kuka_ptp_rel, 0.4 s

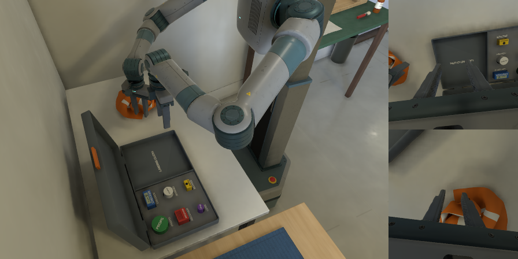R joints 55 20 -76 88 -123 89 14, 589 -66 40, 0 0 -100, 77 -64 0, 40. L joints 73 39 -82 115 76 -93 79, 532 165 206, 0 0 -100, -7 100 0, 59. Torso joints 803. Base. Camera 680 922 1005, -22 -63 -75, -94 33 1

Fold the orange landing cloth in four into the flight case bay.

R: PTP_REL {A1 -0.49, A2 -0.38, A3 -0.59, A4 -4.36, A5 -0.79, A6 -2.58, A7 -2.75}
